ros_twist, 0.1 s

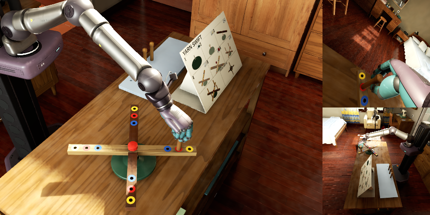R 795 -203 149, 1 -1 -100, 96 -27 1, 7, tips 15 35 124, 25 60 125, 6 54 124, -10 43 56, -22 41 51. Camera 929 -912 979, -20 69 -69, 96 29 2

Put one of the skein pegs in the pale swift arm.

twist: {linear: {x: -0.007, y: -0.005, z: 0.021}, angular: {x: -0.01, y: -0.12, z: 0.00}}
gripper: {position: 0.000}
thumb: {thumb_x: 0.000, thumb_y: 0.000, thumb_z: 0.000}
index: {index_x: 0.000, index_y: 0.000, index_z: 0.000}
middle: {middle_x: 0.000, middle_y: 0.000, middle_z: 0.000}
ring: {ring_x: 0.000, ring_y: 0.000, ring_z: 0.000}
little: {little_x: 0.000, little_y: 0.000, little_z: 0.000}
